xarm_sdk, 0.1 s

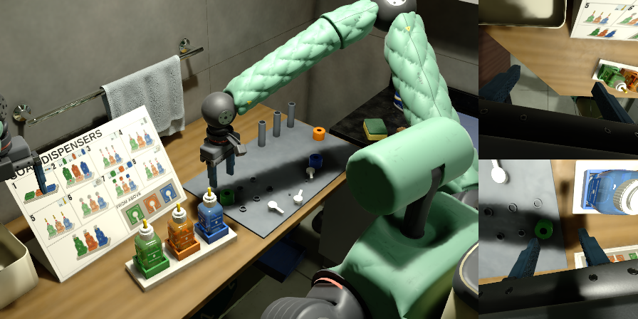R 595 53 953, -1 0 -100, -25 97 0, 59. L 598 557 1137, 0 0 -100, 0 -100 0, 110. Camera -268 643 1776, 64 -48 -59, -61 -80 -1
right.set_servo_cartesian([595.2, 53.3, 952.9, -180.0, -0.3, -165.7])
right.set_gripper_position(459)
left.set_servo_cartesian([597.8, 557.1, 1137.4, -180.0, 0.1, 0.1])
left.set_gripper_position(850)

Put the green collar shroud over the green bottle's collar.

right.set_servo_cartesian([612.2, 31.7, 933.4, -180.2, 0.0, -143.2])
left.set_servo_cartesian([598.3, 556.8, 1137.4, -179.9, 0.1, 0.1])
